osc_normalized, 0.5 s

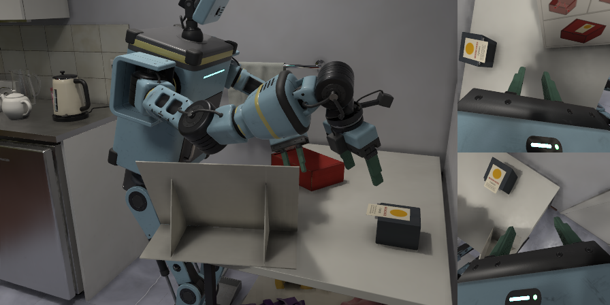R 644 -421 308, 28 32 -91, 69 -73 -5, 79. L 432 -84 159, 35 -40 -84, -93 -2 -38, 35. Base. Camera 691 -1302 641, -35 88 -32, 93 36 -3

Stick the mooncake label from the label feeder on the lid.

[0.000, 0.000, 0.000, 0.000, 0.000, 0.000, -0.44, 0.341, 0.025, -0.044, -0.001, -0.289, -0.032, 0.37, 0.000, 0.000, 0.000]
